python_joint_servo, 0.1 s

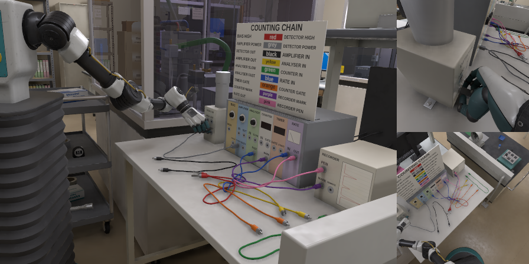R joints 29 34 46 -16 -83 140, 394 -685 838, 26 -40 -88, -83 -56 0, 5, tips 14 33 106, 18 61 110, 7 45 63, -10 43 56, -22 42 51. Torso joints 380. Base. Camera -1114 -637 1266, 96 -1 -27, 0 -100 3
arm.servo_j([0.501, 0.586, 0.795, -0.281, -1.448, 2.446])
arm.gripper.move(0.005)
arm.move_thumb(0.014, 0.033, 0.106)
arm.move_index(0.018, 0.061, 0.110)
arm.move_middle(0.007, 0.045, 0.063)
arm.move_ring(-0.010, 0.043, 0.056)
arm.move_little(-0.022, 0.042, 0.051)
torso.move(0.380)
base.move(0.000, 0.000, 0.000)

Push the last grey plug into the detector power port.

arm.servo_j([0.539, 0.588, 0.749, -0.295, -1.416, 2.435])
arm.gripper.move(0.000)
arm.move_thumb(0.020, 0.053, 0.094)
arm.move_index(0.023, 0.038, 0.094)
arm.move_middle(0.006, 0.045, 0.063)
arm.move_ring(-0.010, 0.043, 0.055)
arm.move_little(-0.021, 0.041, 0.052)
